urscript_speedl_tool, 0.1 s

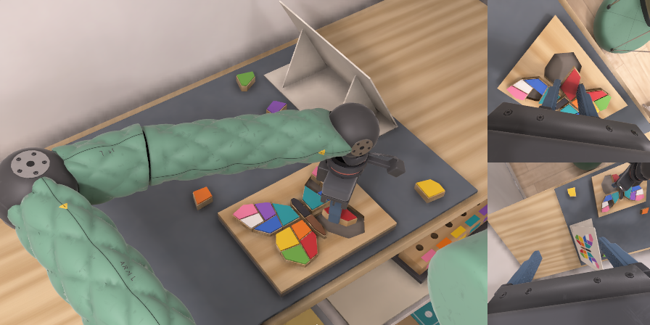R 352 662 1016, 0 100 0, -88 0 -47, 110. L 172 1014 786, -1 100 0, -38 0 -92, 32. Camera 1092, 0 75 66, 100 0 0

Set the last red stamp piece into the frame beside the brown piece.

speedl(in_tool([-0.001, 0.002, 0.000, 0.00, 0.00, 0.00]), a=5) # right
rq_move(0) # right
speedl(in_tool([0.010, 0.000, 0.045, 0.00, 0.00, 0.00]), a=5) # left
rq_move(190) # left
